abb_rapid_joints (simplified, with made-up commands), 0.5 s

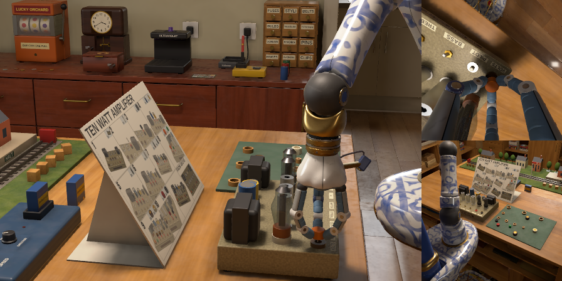R joints -28 27 25 109 -15 46 -33, 348 325 88, 0 1 -100, -8 100 1, 18, tips 0 -17 146, 15 9 146, -15 9 146. Torso joints 510. Base. Camera 341 1435 594, 17 -94 -30, -98 -18 0
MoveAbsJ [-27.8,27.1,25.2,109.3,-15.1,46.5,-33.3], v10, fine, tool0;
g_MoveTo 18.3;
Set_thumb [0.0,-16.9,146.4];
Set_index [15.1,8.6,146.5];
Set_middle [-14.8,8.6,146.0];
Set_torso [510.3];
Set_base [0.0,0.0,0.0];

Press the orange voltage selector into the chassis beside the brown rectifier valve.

MoveAbsJ [-28.3,28.5,24.6,109.8,-16.0,44.7,-32.7], v30, fine, tool0;
g_MoveTo 3.1;
Set_thumb [0.0,-0.4,138.0];
Set_index [-6.0,-4.4,133.4];
Set_middle [4.5,-2.2,134.8];
Set_base [-0.1,0.0,0.0];
